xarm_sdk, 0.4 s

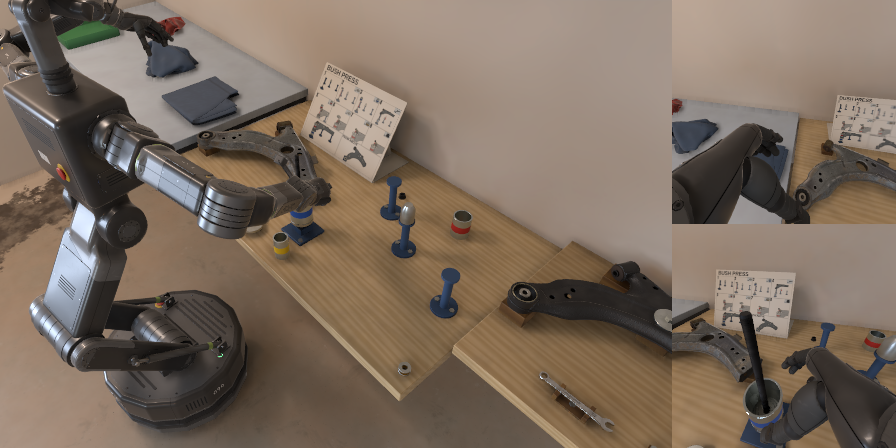R 390 -381 917, 13 57 -81, 98 -20 2, 86, tips 15 -4 124, 24 97 125, 6 97 125, -10 40 66, -22 39 60. L 436 307 1172, 20 -54 -82, -94 -35 0, 93, tips 15 12 123, 19 -106 124, 4 -85 124, -13 -93 123, -28 -99 105. Base. Camera -382 -1171 1833, 55 48 -68, 65 -76 -1
right.set_servo_cartesian([390.4, -381.4, 917.1, 178.7, -35.8, 79.0])
right.set_gripper_position(764)
right.move_thumb(15.2, -4.1, 124.4)
right.move_index(23.7, 97.2, 125.5)
right.move_middle(5.8, 97.2, 125.3)
right.move_ring(-9.8, 39.9, 66.0)
right.move_little(-21.6, 38.9, 59.6)
left.set_servo_cartesian([435.7, 307.2, 1171.8, 179.8, -34.9, -69.7])
left.set_gripper_position(819)
left.move_thumb(15.0, 12.0, 123.1)
left.move_index(19.1, -105.5, 124.2)
left.move_middle(3.7, -85.5, 123.6)
left.move_ring(-12.6, -93.1, 122.6)
left.move_little(-27.7, -99.2, 104.9)
base.move(0.0, 0.0, 0.0)

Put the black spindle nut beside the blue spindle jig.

right.set_gripper_position(766)
right.move_thumb(15.3, -4.5, 124.4)
right.move_index(23.6, 97.3, 125.5)
right.move_middle(5.8, 97.1, 125.4)
right.move_ring(-9.9, 39.8, 66.1)
right.move_little(-21.4, 38.9, 59.7)
left.set_servo_cartesian([435.6, 307.2, 1171.9, 179.7, -35.0, -69.6])
left.set_gripper_position(633)
left.move_thumb(15.0, 11.9, 123.1)
left.move_index(15.7, -105.7, 124.2)
left.move_middle(6.3, -43.9, 74.2)
left.move_ring(-10.6, -40.1, 67.6)
left.move_little(-21.3, -37.8, 61.5)
base.move(0.0, 0.1, 0.0)
